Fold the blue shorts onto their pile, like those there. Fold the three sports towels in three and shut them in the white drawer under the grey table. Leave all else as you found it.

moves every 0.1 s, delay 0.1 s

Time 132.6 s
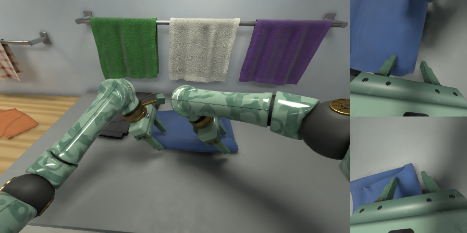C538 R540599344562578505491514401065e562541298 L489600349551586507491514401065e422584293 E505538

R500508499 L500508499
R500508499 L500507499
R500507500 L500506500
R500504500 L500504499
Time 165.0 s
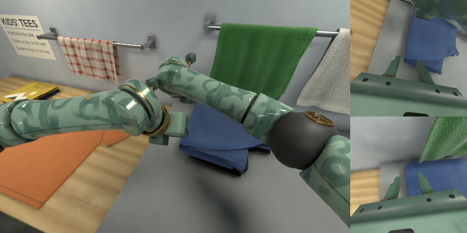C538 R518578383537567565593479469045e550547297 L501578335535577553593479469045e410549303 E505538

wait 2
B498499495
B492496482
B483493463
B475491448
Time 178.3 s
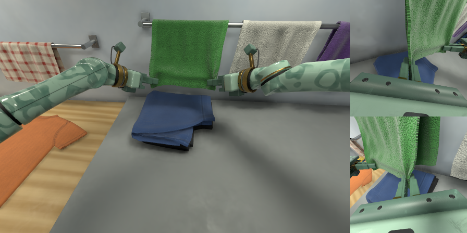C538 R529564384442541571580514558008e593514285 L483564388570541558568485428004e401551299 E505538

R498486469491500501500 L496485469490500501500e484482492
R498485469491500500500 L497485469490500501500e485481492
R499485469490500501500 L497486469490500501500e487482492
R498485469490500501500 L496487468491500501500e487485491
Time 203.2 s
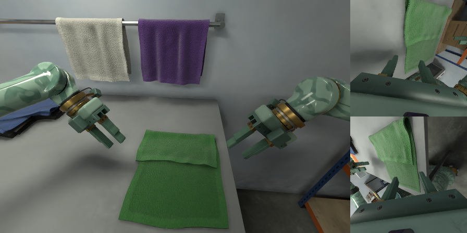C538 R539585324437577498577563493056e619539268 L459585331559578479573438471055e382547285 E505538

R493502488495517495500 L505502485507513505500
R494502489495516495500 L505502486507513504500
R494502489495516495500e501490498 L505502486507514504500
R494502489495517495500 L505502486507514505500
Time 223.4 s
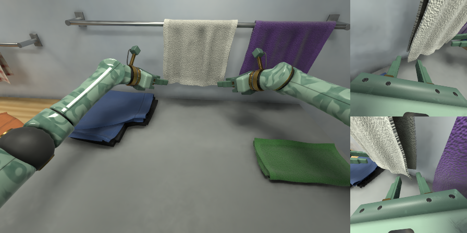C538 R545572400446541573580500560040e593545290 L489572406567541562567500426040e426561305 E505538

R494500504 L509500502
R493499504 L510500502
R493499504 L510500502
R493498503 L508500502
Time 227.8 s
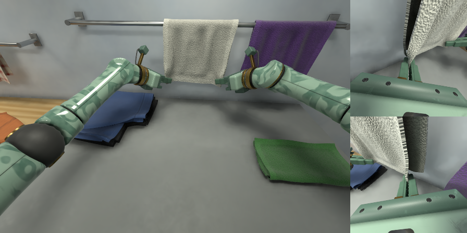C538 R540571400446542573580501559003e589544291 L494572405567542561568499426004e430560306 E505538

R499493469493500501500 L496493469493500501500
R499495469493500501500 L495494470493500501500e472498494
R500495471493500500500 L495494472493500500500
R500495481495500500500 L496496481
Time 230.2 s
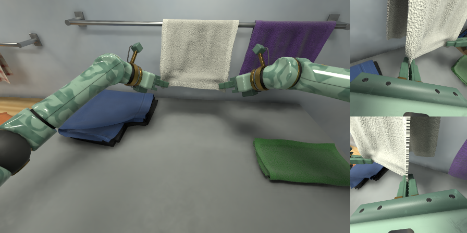C538 R540568385445550567580509559003e602531284 L492568390567549556568491427004e414561302 E505538

hold
hold
hold
hold
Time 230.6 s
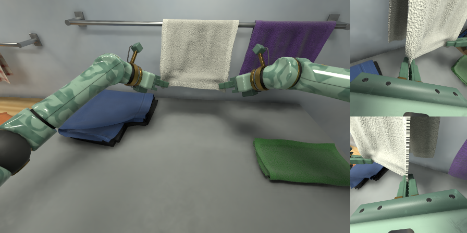C538 R540568385445550567580509559003e602531284 L492568390567549556568491427004e414561302 E505538

hold
hold
hold
hold
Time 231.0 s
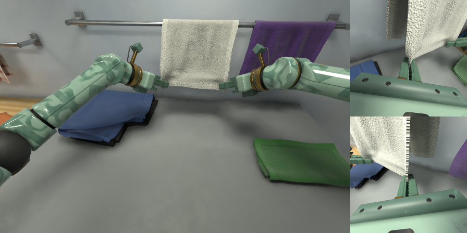C538 R540568385445550567580509559003e602531284 L492568390567549556568491427004e414561302 E505538

hold
hold
hold
hold
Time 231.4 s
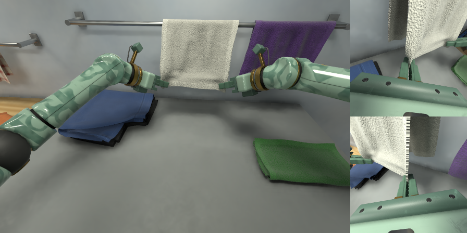C538 R540568385445550567580509559003e602531284 L492568390567549556568491427004e414561302 E505538

hold
hold
hold
hold
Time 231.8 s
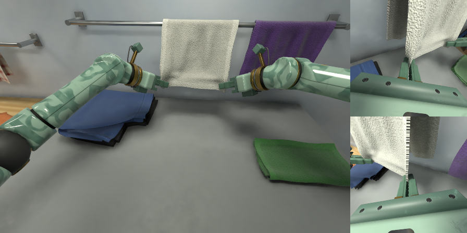C538 R540568385445550567580509559003e602531284 L492568390567549556568491427004e414561302 E505538

hold
hold
hold
hold
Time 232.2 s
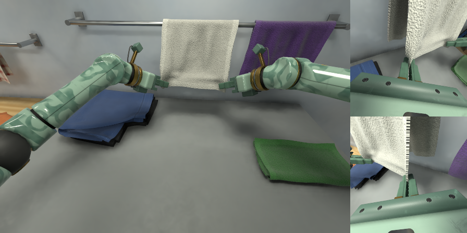C538 R540568385445550567580509559003e602531284 L492568390567549556568491427004e414561302 E505538

hold
hold
hold
hold
R499493487497500500500 L499493487496500501500
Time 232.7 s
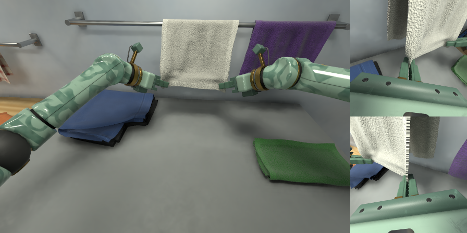C538 R540568385445550567580509559003e602531284 L492568390567549556568491427004e414561302 E505538

R498487475493500501500 L498487475493500501500
R498483468492500501500e511473486 L496483468492500501500
R497484468491500501500 L496484468491500500500
R497485469491500501500 L497484470491500500500
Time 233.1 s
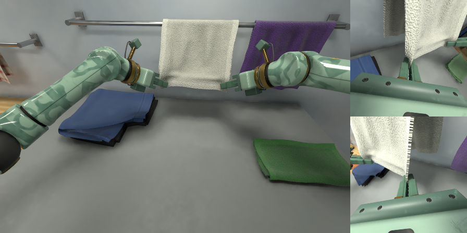C538 R539565379445553564580513558003e606525280 L492565384566553553568487428004e410558301 E505538

R497485469491500501500 L497485470491500501500
R498484468491500501500 L497484468491500501500
R497483468491500501500 L497483468491500501500
R498483469492500500500 L497483469492500500500
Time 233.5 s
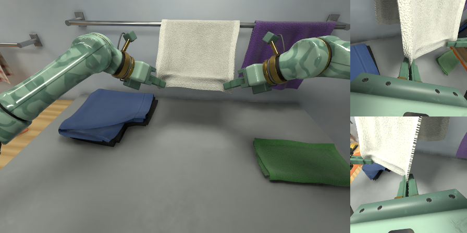C538 R538558365444560557580522556003e609517274 L490558370566560545568479430004e404553300 E505538

R498483470494500500500 L498482470494500500500
R498483470495500500500 L498482471495500500500
R498482470496499501500 L499482471495500500500
R499481470496499501500 L498482470495500500500
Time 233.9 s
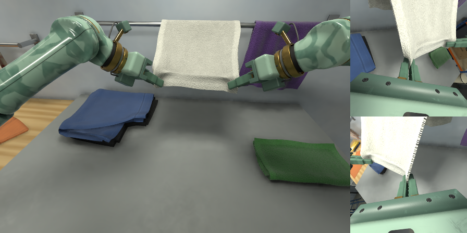C538 R537552353444565552580527553003e613511268 L489552358565564540568473432004e400548299 E505538

R498482470495500501500 L498483470496501501500
R498482471495500500500 L498482471496501501500
R498483471495500500500e505488483 L498482471495500500500
R499482471496500500500 L498482471495500500500
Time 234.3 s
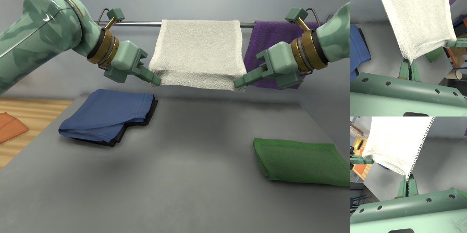C538 R536544341443567548580531552003e616507261 L489545346565567536568470433004e396542297 E505538

R498482471496500501500 L499482471495500500500
R498482471495500501500 L499481471496500500500
R499482471495500500500 L499482471496500500500
R499480472496500500500e505498488 L498480473496500500500
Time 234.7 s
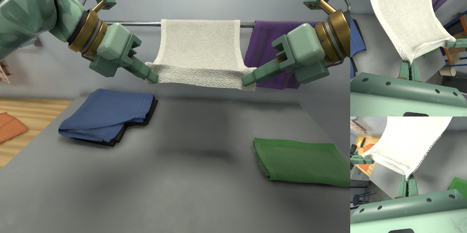C538 R536537330443569544580534550003e618503254 L488537334565569532568466435004e393535295 E505538

R498479474497500500500e506502491 L499478474496500500500
R498479476497499501500e505503494 L499478475496500500500
R499478476497499501500e504502494 L499478475497500500500
R499477475497500500500e504502495 L499477475497500500500
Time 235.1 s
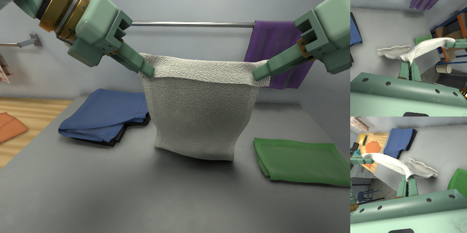C538 R535529319443571540579537548003e620503250 L487529324564571528569463437004e392528293 E505538

R499478475497500500500e502501496 L499477476497500500500
R499478476496500500500e502501498 L499478476497500500500
R499478476496500501500e501500498 L499478476497500500500
R499478476497500501500e501501499 L499478475497500500500
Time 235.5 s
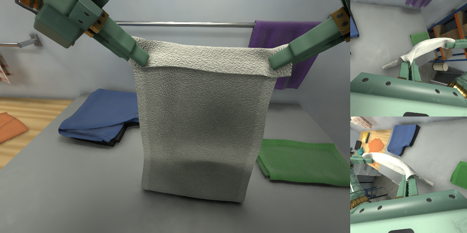C538 R535520309442573537579539547003e622504248 L487520314564572526569461439004e392520291 E505538

R498478475497500500500e500499499 L499478475497500500500
R499479478e499497499 L499478478
R499478480e498496499 L500478481499500500500
R500478481e498496499 L500478481
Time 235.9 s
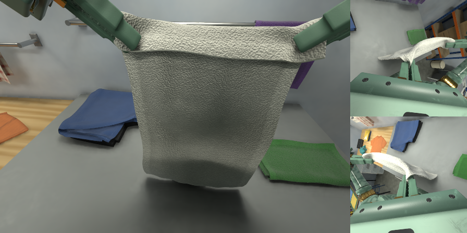C538 R534511299442574534579541545003e621503247 L486511304564573523569459440004e392513288 E505538

R500479482e498496499 L500478482
R499479482e498495499 L499478482
R499478481e497494499 L499479481
R500478481e496493499 L500478481
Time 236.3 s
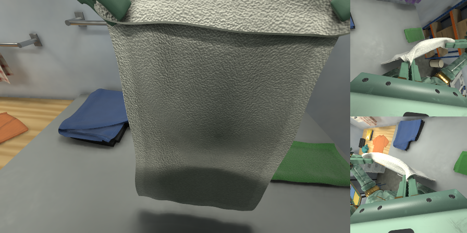C538 R534502292442574534579541545003e620501247 L486502296564574523569459440004e393506285 E505538

R500481483e496495501 L500480483
R500488489e497497502 L500487489
hold
hold
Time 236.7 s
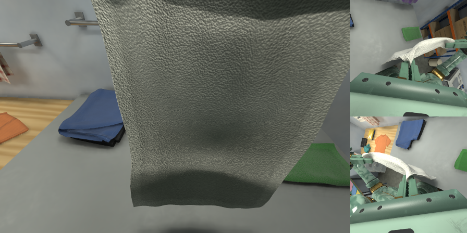C537 R534495285442574534579541545003e619499247 L486495290563574523569459440004e395500283 E505538

hold
hold
R500499499
hold
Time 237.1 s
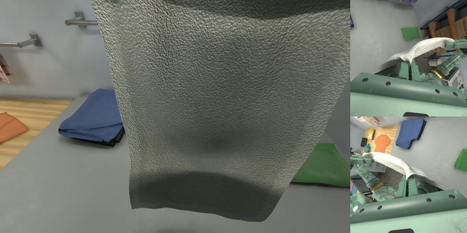C538 R534494285442574534579541545003e619499247 L486495290564574523569459440004e395500282 E505538

hold
hold
hold
hold
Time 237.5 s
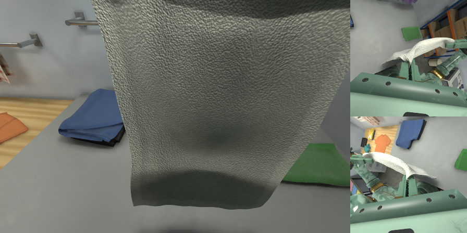C538 R534494285442574534579541545003e619499247 L486495290564574523569459440004e395500282 E505538

hold
hold
hold
hold
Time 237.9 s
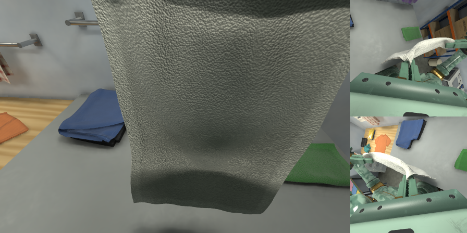C538 R534494285442574534579541545003e619499247 L486495290564574523569459440004e395500282 E505538

hold
hold
hold
hold
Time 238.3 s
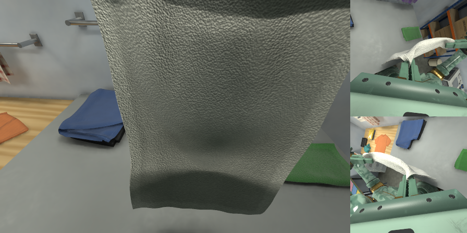C538 R534494285442574534579541545003e619499247 L486495290564574523569459440004e395500282 E505538

hold
hold
hold
hold
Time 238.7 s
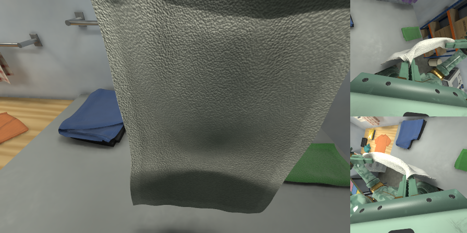C538 R534494285442574534579541545003e619499247 L486495290564574523569459440004e395500282 E505538

hold
hold
hold
hold
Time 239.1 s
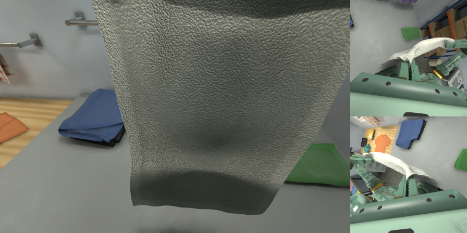C538 R534494285442574534579541545003e619499247 L486495290564574523569459440004e395500282 E505538

hold
hold
R502510495499500501500 L502510495498500500500
R504521491498500501500 L504521490
R506527488498500500500 L505527488497500500500
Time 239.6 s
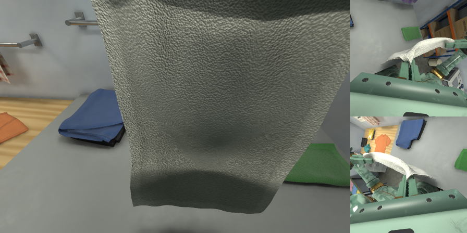C537 R534496285442574534579541545003e620500247 L487496289564574522569459441004e395500283 E505538

R505526488497500500500 L505526488497500500500
R504525493 L504525493497500500500
R504524499497500500500 L503524499498500500500
R504524502497500500500 L503524502497500500500
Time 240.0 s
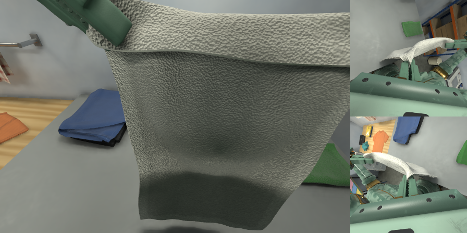C537 R536507281442575532579543544003e625507244 L489507285564575520569457442004e393505284 E505538

R503523504497500500500 L503523504497500500500
R503520509496500500500 L502520509496500501500
R502516516495500501500 L502517516495500501500
R502515520494500501500 L502515520494500501500
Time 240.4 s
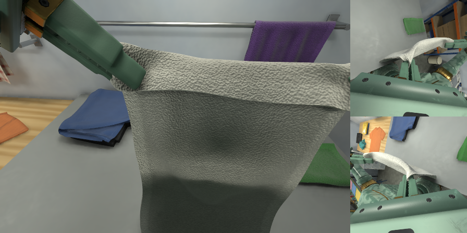C537 R538516283442576528579545542003e627512244 L490517287563576516569455444004e392510286 E505538

R502515521494500500500 L502515521494500500500
R502514520494500500500 L501514520494499500500
R502514519494501501500e498503507 L501514519494499501500
R502515520494501501500 L501514519494500501500
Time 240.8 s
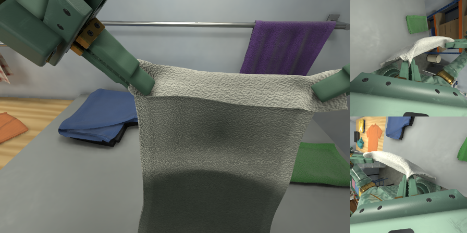C538 R538522290441578522578549539003e626515248 L491522295563577510569451447004e393516290 E505538

R502515520495501500500 L502515520494500500500
R502516521496500500500 L501517521495499500500
R503518522496500500500 L501518522496499500500
R503519523496500501500 L502519523497500501500
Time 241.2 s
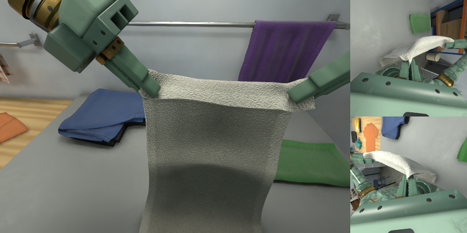C538 R539529300440579515578553534003e625516252 L492529304562578503570447452004e394521293 E505538

R502519523497501501500 L502520524497500501500
R502519523497501500500 L502520524497500500500
R503519523497500500500 L501519523496499500500
R503520523496500500500 L501519523496499500500
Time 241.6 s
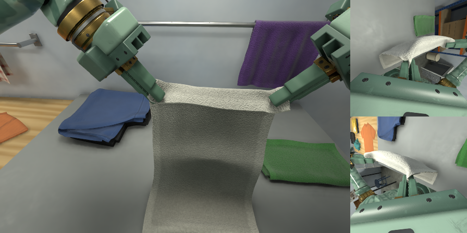C538 R540537310440579511578555531003e623519258 L493538314561579499570445455004e396527296 E505538

R503520524497501500500 L502520523497500500500
R503520524497501500500 L502520523497500500500
R502519523497500500500 L501519523497499501500
R502519523496500500500 L501519523497499501500
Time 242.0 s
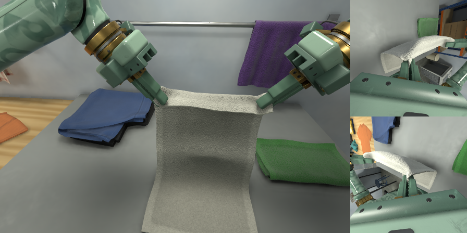C538 R541546320439579507577557528003e621522263 L493546324561579495570443458004e400532299 E505538

R503519523497501500500 L502519524497499500500
R503518524e491504512 L502519524498500500500
R503518525e490505513 L502518525
R503518524500500500500e488505515 L501518524
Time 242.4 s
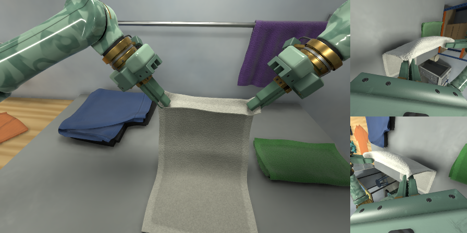C538 R542554330439579503577558525003e617525269 L495554335561579491570441460004e405537301 E505538

R503519525e488506514 L501518525
R503518525 L501518526
R503518525 L502518525
R503518525 L502518525
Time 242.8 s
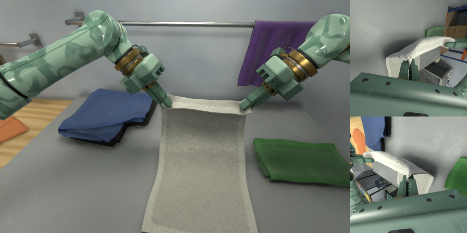C538 R543562340439579503577559525003e611527276 L495562345561579491570441460004e410541304 E505538

R503518525 L502518525
R503518526 L501517526
R503518525 L501517526
R503518526 L502517526
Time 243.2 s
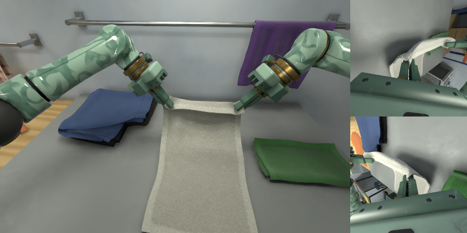C538 R544570351439579503577559525003e604531282 L497570356561579491570441460004e418544306 E505538

R503516523 L502516523
R502509515 L501510515
R501503505
hold
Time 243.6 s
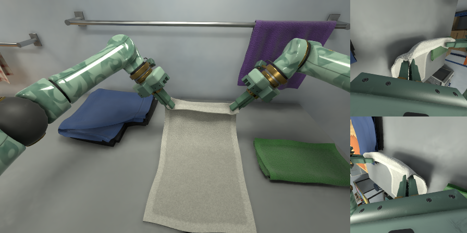C538 R545577360439579503577559525003e596534288 L498577365561579491570441460004e427546308 E505538

hold
hold
hold
hold
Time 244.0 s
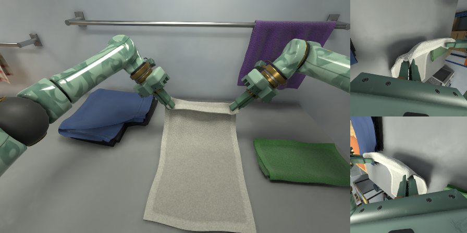C538 R545577360439579503577559525003e596534288 L498577365561579491570441460004e427546308 E505538

R500501492497500500500 L498500492497499501500
R499503485495500500500 L497503485495499501500
R498504481494500500500 L497504481494500501500
R498504481494500501500 L497505481494500500500
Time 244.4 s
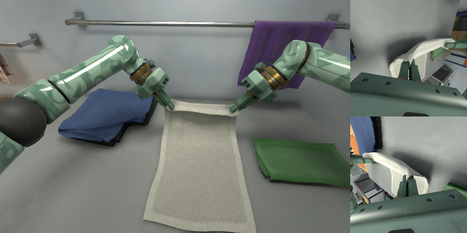C538 R545578358439579501577559523003e597534287 L497578363560579489571441463004e425546308 E505538

R499507481494500501500 L498507481493500500500
R499511481494501501500 L497511481493500500500
R499513481494500500500 L498512481494500501500
R499513480493500500500 L497513481494500501500
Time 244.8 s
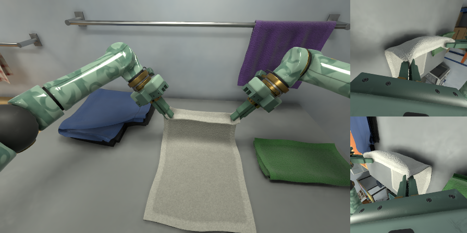C538 R544581351438578495576562519003e601536285 L496581355560578482571438468004e421549307 E505538

R498512480493500500500 L498512481494500501500
R499512481494500501500 L497513481494500500500
R499512482495500501500 L498512482495500500500
R499512483496500500500 L498512483495500500500
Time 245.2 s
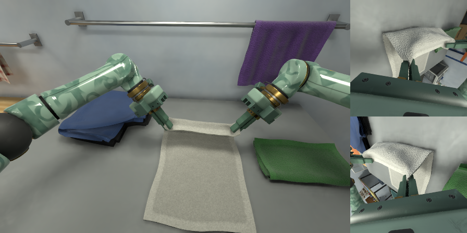C538 R543586343438577488576564513003e605539282 L496586348559577477572436473004e417553305 E505538

R499511484496500500500 L498511484496500501500
R499511484496500500500 L498511483496500501500
R499512484496500500500 L498511484496500500500
R499511484496500500500 L498511484496500500500
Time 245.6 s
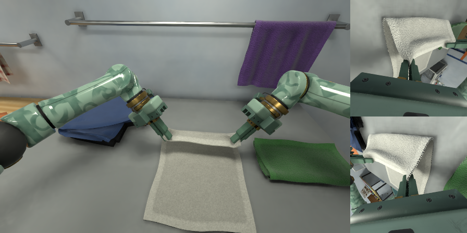C538 R543591337437576483576565510003e608541280 L495592341559576472572435476004e413557303 E505538

R499511484496500501500 L498511484496500500500
R499510485496501501500 L498510485496500500500
R499506490 L499506490
R500502495499500500500
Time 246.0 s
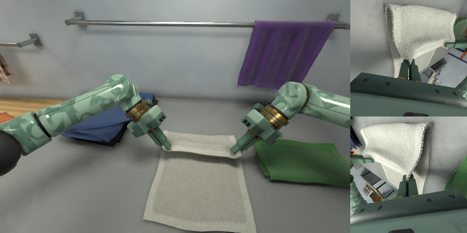C538 R542596331436574480575566506003e610544278 L494596335559574468572434480004e410560301 E505538

hold
hold
hold
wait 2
R500499500500500500532 L499500499500500501531
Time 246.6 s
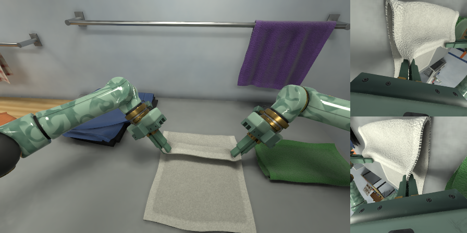C538 R542597329436574479575566506003e611544278 L494597334559574467572434480004e410560301 E505538

hold
R501499499 L499499500
hold
L499499499
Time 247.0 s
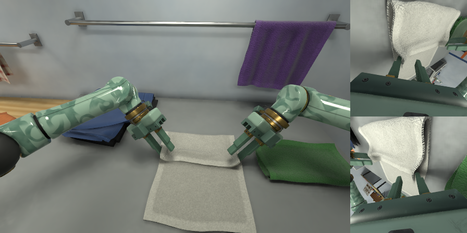C538 R542597329436574479575566506035e611544278 L494597334558575467573434480035e410560301 E505538

hold
R503499499 L497499499
R507497498 L493497500
R511496497 L489495499
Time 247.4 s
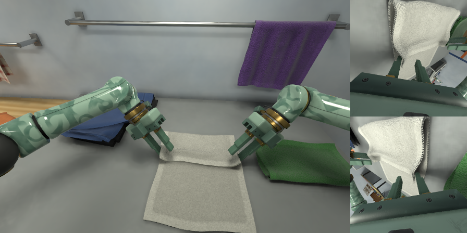C538 R543597329436574479575566506035e611544277 L493597334558575467573434480035e410560301 E505538

R512495497 L487495499
R513495497 L487495499
R513495497 L487495500
R513495497 L487495500
